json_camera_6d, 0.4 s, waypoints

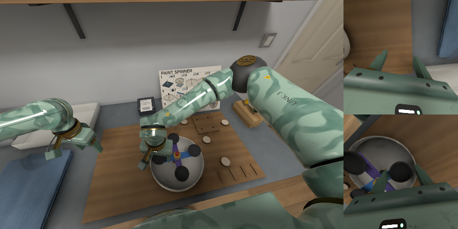R -54 184 489, 0 69 72, -99 -11 10, 71. L -331 137 468, 0 68 74, -99 -11 10, 70. Base. Head -12 47. Camera 604, 0 -68 -73
{"right": {"position": [-0.054, 0.184, 0.489], "rotation": [-0.144, 0.717, -0.682, -0.990, -0.106, 0.098], "gripper": 0.071}, "left": {"position": [-0.331, 0.137, 0.468], "rotation": [-0.151, 0.728, -0.669, -0.989, -0.109, 0.104], "gripper": 0.070}, "base": [0.000, 0.000, 0.000], "head": [-0.204, 0.822]}

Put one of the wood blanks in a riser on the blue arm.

{"right": {"position": [-0.046, 0.162, 0.471], "rotation": [-0.143, 0.717, -0.682, -0.990, -0.106, 0.097], "gripper": 0.071}, "left": {"position": [-0.331, 0.137, 0.468], "rotation": [-0.150, 0.728, -0.669, -0.989, -0.109, 0.104], "gripper": 0.070}, "base": [0.000, 0.000, 0.000], "head": [-0.203, 0.822]}
